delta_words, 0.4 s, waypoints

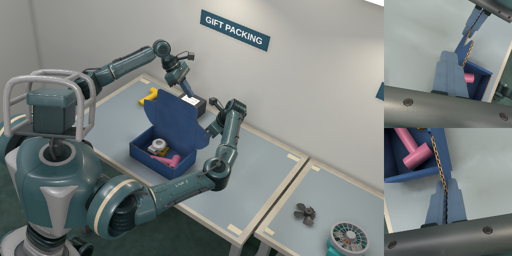R 162 1134 1286, -38 89 27, 59 1 81, 2. L 82 1002 1374, 58 78 -22, -36 0 -93, 0. Base. Camera 1312, 6 65 76, 100 -9 0

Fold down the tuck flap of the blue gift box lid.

R right 0 tipaway 0 close 2 L left 26 down 23 near 28
